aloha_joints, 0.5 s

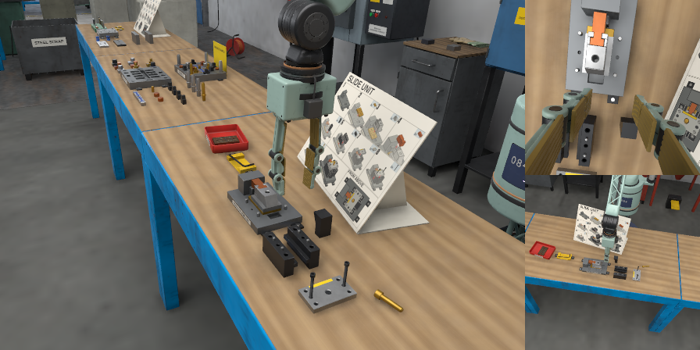R joints 5 47 93 -1 40 86, 873 -78 118, 1 -1 -100, -100 1 -1, 64. Torso joints 165. Camera 1316 643 580, -40 -79 -47, -90 44 1
[0.090, 0.815, 1.623, -0.010, 0.692, 1.499, 0.36, 0.165]

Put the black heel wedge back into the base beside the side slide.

[0.013, 0.785, 1.732, 0.004, 0.622, 1.557, 0.36, 0.165]
